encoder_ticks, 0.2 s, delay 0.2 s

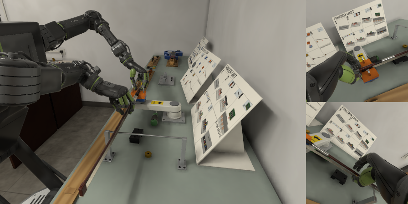R joints 87 19 -103 116 26 -90 104, 486 1 135, 33 1 -95, 95 0 33, 18, tips 15 30 124, 23 63 125, 7 63 125, -10 40 66, -22 39 59. L joints -53 116 33 118 54 -26 83, 486 251 139, 7 -35 -93, -100 -2 -6, 14, tips 15 -31 124, 24 -60 125, 6 -60 125, -10 -43 56, -22 -42 51. Torso joints 458. Base. Camera 673 -617 470, -12 90 -42, 99 14 1
3042,2261,873,3372,2346,1020,3237,18,15,30,124,23,63,125,7,63,125,-10,40,66,-22,39,59,1447,3364,2424,3390,2667,1752,2989,14,15,-31,124,24,-60,125,6,-60,125,-10,-43,56,-22,-42,51,458,0,0,2048

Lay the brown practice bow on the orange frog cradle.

3044,2262,876,3365,2348,1027,3231,18,15,30,124,23,63,125,7,63,125,-10,40,66,-22,39,59,1443,3364,2426,3390,2661,1751,2994,15,15,-30,123,24,-59,125,6,-61,125,-11,-42,56,-21,-41,51,458,0,0,2048
